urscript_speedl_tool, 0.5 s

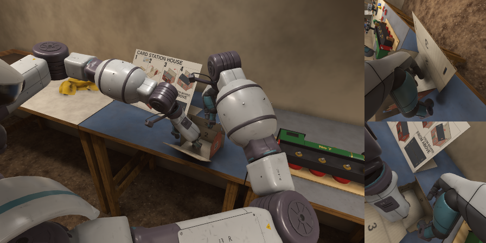R 114 476 707, 2 96 -27, -1 27 96, 41, tips 22 17 145, 22 101 146, 8 54 93. L 28 590 727, -2 86 51, -87 -27 42, 39, tips 22 -17 146, 22 -99 146, 8 -54 93. Base. Camera 615, 1 56 83, 100 -2 0

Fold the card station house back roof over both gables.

speedl(in_tool([0.009, -0.009, 0.021, 0.00, 0.00, 0.00]), a=5) # right
rq_move(172) # right
set_thumb([0.000, 0.000, 0.000]) # right
set_index([0.000, -0.005, 0.001]) # right
set_middle([0.000, 0.000, 0.000]) # right
speedl(in_tool([0.000, 0.000, 0.000, 0.00, 0.00, 0.00]), a=5) # left
rq_move(157) # left
set_thumb([0.000, 0.000, 0.000]) # left
set_index([0.000, -0.002, 0.001]) # left
set_middle([0.000, 0.000, 0.000]) # left
set_base([0.000, 0.000, 0.000])
